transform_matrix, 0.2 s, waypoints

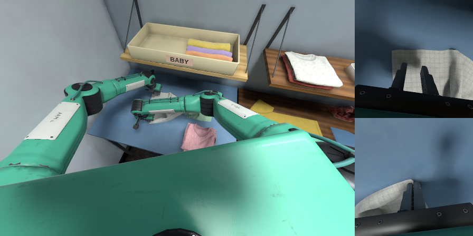R 546 110 17, 15 -7 -99, 31 95 -2, 2. L 770 29 36, 25 -16 -95, -44 -90 3, 28. Base. Camera 123 -12 739, 49 -9 -87, -18 -98 0
right matrix: -0.937 0.315 0.152 0.546 0.308 0.949 -0.068 0.110 -0.166 -0.017 -0.986 0.017; gripper: 0.002
left matrix: 0.859 -0.445 0.253 0.770 -0.416 -0.895 -0.159 0.029 0.297 0.032 -0.954 0.036; gripper: 0.028
base: 0.000 0.000 0.000

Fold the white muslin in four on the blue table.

right matrix: -0.905 0.399 0.146 0.522 0.392 0.917 -0.074 0.125 -0.164 -0.010 -0.986 0.017; gripper: 0.000
left matrix: 0.860 -0.440 0.258 0.770 -0.411 -0.898 -0.159 0.028 0.302 0.030 -0.953 0.036
